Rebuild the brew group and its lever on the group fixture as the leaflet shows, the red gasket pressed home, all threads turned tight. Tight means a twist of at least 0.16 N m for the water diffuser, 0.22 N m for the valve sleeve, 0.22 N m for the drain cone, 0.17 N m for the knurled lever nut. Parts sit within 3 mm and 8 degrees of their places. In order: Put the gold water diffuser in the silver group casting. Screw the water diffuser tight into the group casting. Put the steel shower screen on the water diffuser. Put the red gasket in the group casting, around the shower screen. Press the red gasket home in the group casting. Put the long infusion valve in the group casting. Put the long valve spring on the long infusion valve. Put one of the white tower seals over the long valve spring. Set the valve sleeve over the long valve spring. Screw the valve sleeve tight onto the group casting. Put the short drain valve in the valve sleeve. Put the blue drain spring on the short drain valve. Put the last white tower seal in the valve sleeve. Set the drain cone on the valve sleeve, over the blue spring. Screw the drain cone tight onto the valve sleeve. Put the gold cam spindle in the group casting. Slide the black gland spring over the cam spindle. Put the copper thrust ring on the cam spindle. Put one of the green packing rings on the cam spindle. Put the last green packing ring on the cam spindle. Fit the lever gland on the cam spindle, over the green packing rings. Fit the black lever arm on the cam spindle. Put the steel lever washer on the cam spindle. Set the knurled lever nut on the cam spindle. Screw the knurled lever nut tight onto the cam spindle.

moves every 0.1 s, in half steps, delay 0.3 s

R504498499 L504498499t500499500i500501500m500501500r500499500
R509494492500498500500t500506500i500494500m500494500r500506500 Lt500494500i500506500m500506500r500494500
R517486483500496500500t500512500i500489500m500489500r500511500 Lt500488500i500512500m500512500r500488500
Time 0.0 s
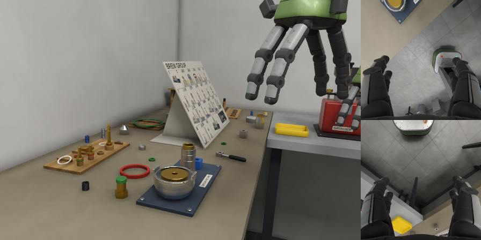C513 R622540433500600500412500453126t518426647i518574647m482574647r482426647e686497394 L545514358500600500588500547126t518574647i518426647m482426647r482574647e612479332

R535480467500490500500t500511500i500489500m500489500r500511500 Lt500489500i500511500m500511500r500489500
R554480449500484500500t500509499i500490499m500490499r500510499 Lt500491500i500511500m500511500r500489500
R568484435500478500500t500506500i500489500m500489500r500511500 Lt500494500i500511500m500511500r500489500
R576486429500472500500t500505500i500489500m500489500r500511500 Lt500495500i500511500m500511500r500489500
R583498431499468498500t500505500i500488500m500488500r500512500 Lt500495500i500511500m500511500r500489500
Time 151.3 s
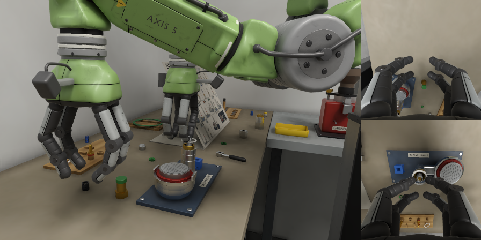C513 R502546408500600500470500405019t518482645i518517645m482512644r482487644e564510447 L470542349500600500402500520032t518524646i518476647m482476646r482524647e543501355

R502504501
R502510501
R502510501
R502508501e501500503
R502508501e501498503
R502508501e501498503
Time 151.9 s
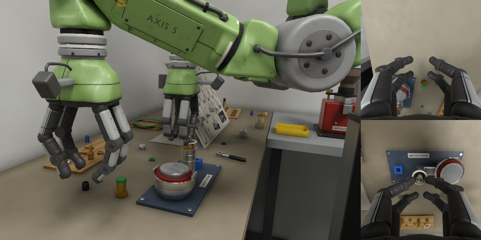C513 R502547408500600500470500405019t518482645i518517645m482512644r482487644e564511447 L470542349500600500402500520032t518524646i518476647m482476646r482524647e543501355

Re500500500
hold
hold
Rt500497500i500502500m500504502r500496502
Rm500504501r500496501
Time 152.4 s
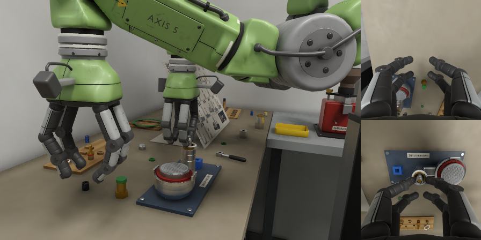C513 R502549408500600500470500405019t518482645i518517645m482512644r482487644e564511447 L470542349500600500402500520032t518524646i518476647m482476646r482524647e544500355

Rt500497499m500504501r500496501
R503502503t500496500i500502500m500504501r500496501
Rt500495501m500504501r500496501
Rt500493502i500502500r500496501
Rt500494502m500503501r500497501
Rt500498501i500502499m500503500r500497500
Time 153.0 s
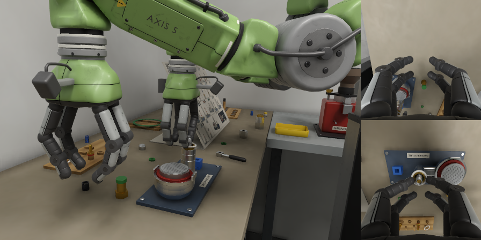C513 R502549408500600500470500405022t518480644i518518645m482516645r482484645e564511447 L470542349500600500402500520032t518524646i518476647m482476646r482524647e543501355

Rt500502500m500503500r500497500
Rt500503499i500502500m500503500r500497500
Rt500502500i500504501m500503500r500497500
Rm500503500r500497500
R502498501i500503501m500503500
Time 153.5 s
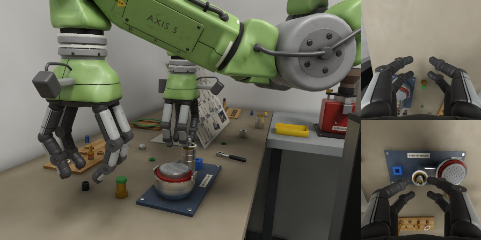C513 R502549409500600500470500405031t518474646i518521644m482521646r482478646e565511447 L470542349500600500402500520032t518524646i518476647m482476646r482524647e544501355

R502492501t500499500i500502501
R502482501i500502501
R502472501
R502464501
R502468501
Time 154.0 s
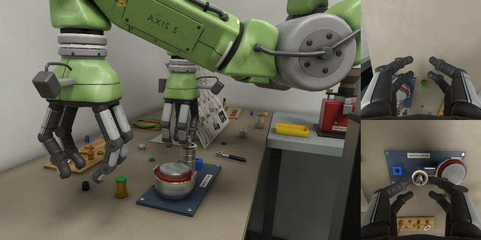C513 R502549408500600500470500405033t518475646i518525645m482526646r482474646e564511447 L470542349500600500402500520032t518524646i518476647m482476646r482524647e544501355

R502476501
hold
hold
hold
R502498501t500495502i500504502m500504502r500496502
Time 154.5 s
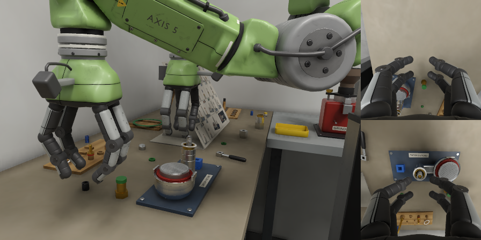C513 R502542408500600500470500405035t518474646i518526646m482526646r482474646e564506446 L470542349500600500402500520032t518524646i518476647m482476646r482524647e544501355

Rt500479505i500518504m500521504r500478504
Rt500462503i500535503m500535503r500465503
Rt500460498i500538499m500537499r500463499
Rt500476496
Rt500489497i500516496m500516496r500484496
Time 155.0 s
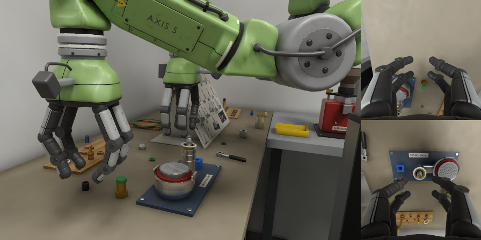C513 R502541408500600500470500405061t518460650i518537649m482538650r482461650e564506446 L470542349500600500402500520032t518524646i518476647m482476646r482524647e544501355

Rt500496499i500508498
Rt500497499
Rt500498499
hold
R503492505t500509500i500494500m500494500r500506500 L502492501
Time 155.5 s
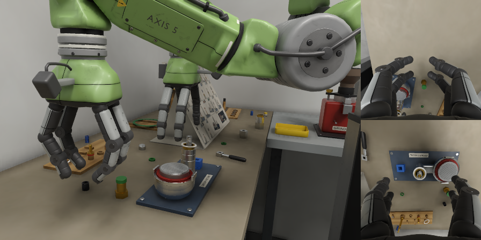C513 R502541408500600500470500405126t518427647i518573647m482573647r482427647e564506446 L470542349500600500402500520032t518524646i518476647m482476646r482524647e544501355

R503480509t500513500i500488500m500489500r500511500 L501480498
R500476525t500512500i500488500m500489500r500512500 L494462492500498500500
R492482546t500508500i500489500m500489500r500511500 L485446487500496500500
R484492566t500506500i500489500m500489500r500511500 L474432483500492500500
R475500580500498500500t500505500i500489500m500489500r500511500 L460424481500486500500
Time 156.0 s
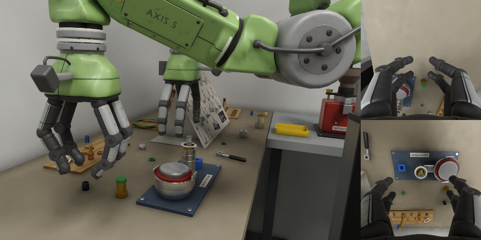C513 R502539410500600500470500405112t518436647i518564647m482565647r482435647e564504447 L469539348500600500402500520032t518524646i518476647m482476646r482524647e543500355

R478494583t500505500i500489500m500489500r500511500 L461430469500482500500
R488474578t500506500i500489500m500489500r500511500 L478448451499482502500
R499464563t500508500i500489500m500489500r500511500 L496474446499488502500
R507472544t500508500i500488500m500489500r500512500 L506494456500494500500
R509486526t500509500i500488500m500488500r500512500 L506502475498498499500
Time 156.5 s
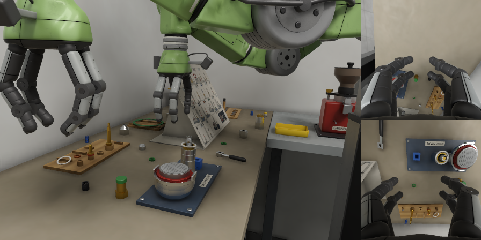C513 R497536427500600499471499404086t518446647i518548647m482549647r482452647e565502451 L461523342500600500400500509032t518524646i518476647m482476646r482524647e534487353

R505494512t500509500i500488500m500488500r500512500 L503504490
Rt500508500i500488500m500488500r500512500
Rt500511500i500494500m500493500r500506500
Rt500512500i500494500m500494500r500506500
Rt500512500m500496500
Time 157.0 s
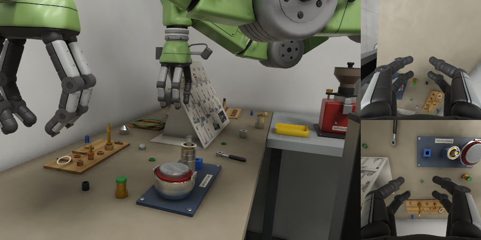C513 R498531436500600500471500404055t518460647i518530647m482531647r482469647e568497453 L461522334500600500400500505032t518524646i518476647m482476646r482524647e532485349

Rt500505498i500490497m500490497r500511497
Rt500519493i500470487m500470487r500530487 L506496502
Rt500502500i500499500m500499500r500501500 L503496503
Rt500511498i500490497m500490497r500509497
Rt500494503i500516505m500515505r500485505e508478502 Le506486500
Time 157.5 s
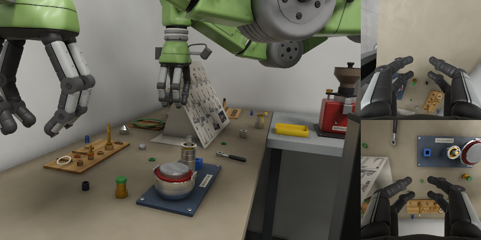C513 R498532436500600500471500404027t518475646i518518645m482519645r482482645e568497453 L461522334500600500400500505032t518524646i518476647m482476646r482524647e532485349

Ri500512503
L504498501
B500500499
Ri500502501r500498501 B497502492
B493505479
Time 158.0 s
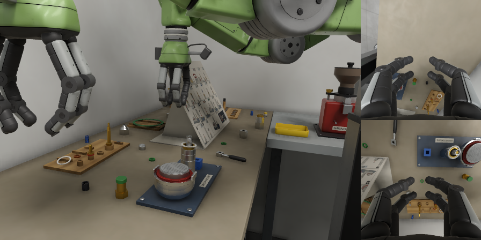C513 R498532436500600500471500404024t518479646i518519645m482519646r482481646e569494453 L461522334500600500400500505032t518524646i518476647m482476646r482524647e532484350

B488508464
B483511450
B479514438
B477517430
B476518425
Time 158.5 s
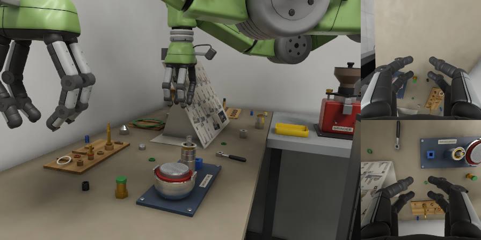C513 R503532440500600500464500407029t518478646i518523647m482522646r482478647e574494452 L459522342500600500401500512032t518524646i518476647m482476646r482524647e532484351

B475518423
B476517424
B477516430
B480514439
B484511451
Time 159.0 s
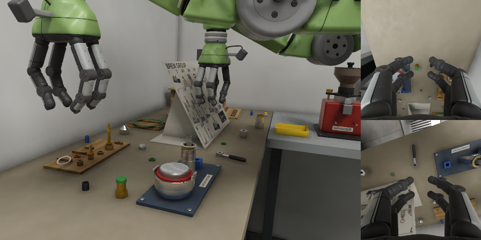C513 R524531450500600500444500417029t518478646i518523647m482522646r482478647e596494446 L459521364500600500406500534032t518524646i518476647m482476646r482524647e531484358

B488508463
R500500502500498500500 B493505479
hold
R500500502500500500500
hold
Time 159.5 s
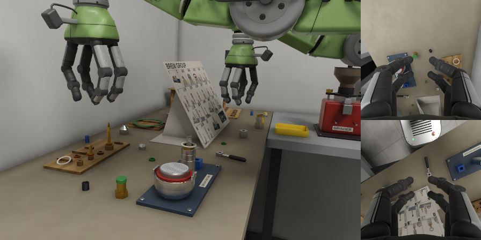C513 R543531455500600500428500431029t518478646i518523647m482522646r482478647e613494436 L462521384500600500415500553032t518524646i518476647m482476646r482524647e531484363

hold
hold
hold
hold
hold
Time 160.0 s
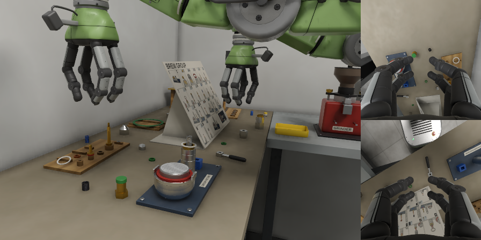C513 R544532456500600500427500431029t518478646i518523647m482522646r482478647e614494435 L461522386500600500416500554032t518524646i518476647m482476646r482524647e531484363

hold
R500506516
R498516535
R496532558500498500500
R494544577500494500500
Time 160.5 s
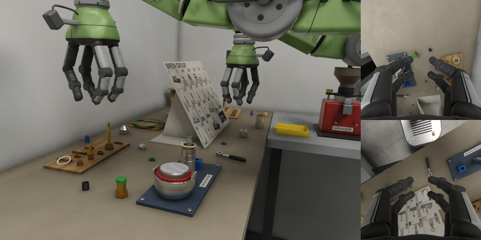C513 R544532455500600500427500431029t518478646i518523647m482522646r482478647e614494435 L462521385500600500416500554032t518524646i518476647m482476646r482524647e531484363

R495550591500490500500
R499550598500486502500
R504544603502482502500
R509536607502478502500
R515522607502476502500
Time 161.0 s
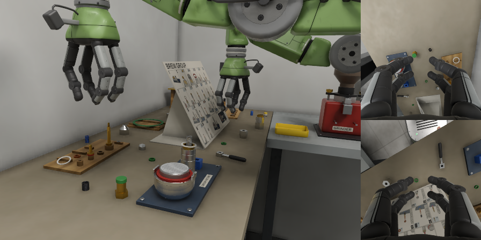C513 R542542473501600499431500428029t518478646i518523647m482522646r482478647e609498439 L462521386500600500416500554032t518524646i518476647m482476646r482524647e531484363

R526510607502476502500
R537494604502476502500
R549482600502474500500
R561472593502476500500
R569470583502478500500
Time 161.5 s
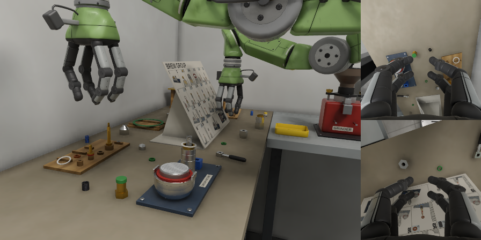C513 R546548501500600499446499416029t518478646i518523647m482522646r482478647e603500450 L462521386500600500416500554032t518524646i518476647m482476646r482524647e531484363

R578474575502480500500e517472531 Le498502500
R583480572502482500500
R589492568502486500500
R590508564502490500500
R583524560
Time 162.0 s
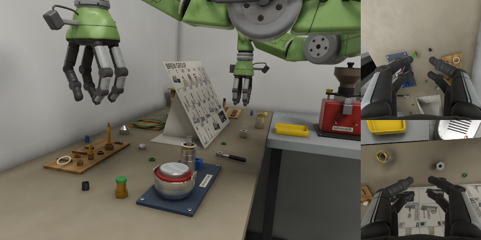C513 R560543521500600499463499407029t518478646i518523647m482522646r482478647e604494460 L462522386500600500416500554032t518524646i518476647m482476646r482524647e531484363

R571538554
R549544536
R524540517
R509524504
hold
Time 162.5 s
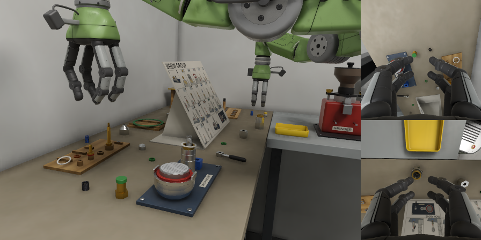C513 R583548539500600499470499405029t518478646i518523647m482522646r482478647e610493467 L462521386500600500416500554032t518524646i518476647m482476646r482524647e531484363

hold
R499498496500500500500
R500502498e498510502
R501514496
R503526495
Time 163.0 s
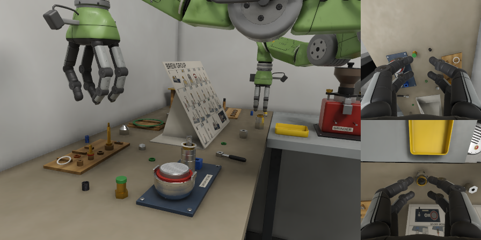C513 R584552540500600500470500405029t518478646i518523647m482522646r482478647e611495468 L462521386500600500416500554032t518524646i518476647m482476646r482524647e531484363

R503536495
R503542495
R502536498
R502524498
R502512498
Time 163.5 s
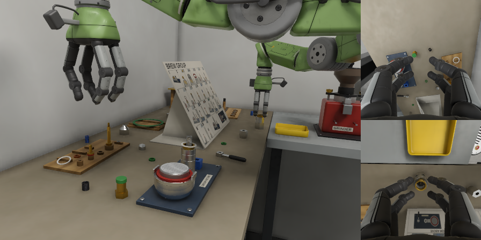C513 R585558540500600500470500405029t518478646i518523647m482522646r482478647e611498468 L462521386500600500416500554032t518524646i518476647m482476646r482524647e531485363

R502504498
hold
hold
hold
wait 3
Rt500511501i500489500m500489501r500511500
